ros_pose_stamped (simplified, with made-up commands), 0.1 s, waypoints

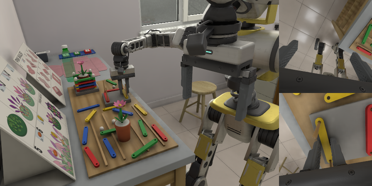R 286 -435 934, 0 0 -100, 92 -39 0, 21. L 447 140 1152, 0 0 -100, 0 -100 0, 110. Base. Camera 770 339 1355, -54 -72 -43, -78 62 -7
right_pose: {position: {x: 0.2864, y: -0.4347, z: 0.9339}, orientation: {x: 0.833, y: 0.553, z: 0.000, w: 0.000}}
right_gripper: {position: 0.0214}
left_pose: {position: {x: 0.4467, y: 0.1396, z: 1.1524}, orientation: {x: -1.000, y: 0.000, z: 0.000, w: 0.000}}
left_gripper: {position: 0.1100}
base: {forward: 0.0000, left: 0.0000, turn_left: 0.000}

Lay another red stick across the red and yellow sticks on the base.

right_pose: {position: {x: 0.2868, y: -0.4377, z: 0.9701}, orientation: {x: 0.873, y: 0.488, z: 0.001, w: 0.001}}
left_pose: {position: {x: 0.4467, y: 0.1397, z: 1.1524}, orientation: {x: -1.000, y: 0.000, z: 0.000, w: 0.000}}
base: {forward: 0.0002, left: 0.0000, turn_left: -0.001}
